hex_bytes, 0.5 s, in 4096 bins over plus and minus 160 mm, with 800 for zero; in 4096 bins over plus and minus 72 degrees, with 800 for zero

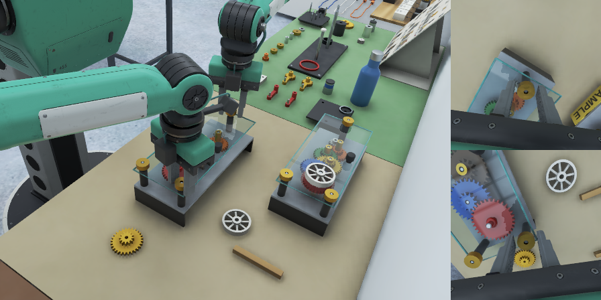R -38 497 476, 0 100 1, 71 1 -71, 33. L 56 497 717, 0 100 -1, 99 0 -16, 33. Base. Camera 605, 6 65 75, 100 -9 0

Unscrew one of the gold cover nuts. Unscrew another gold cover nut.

8088017FF7FE7F3808FFE8038007FE801802809FFF800800800
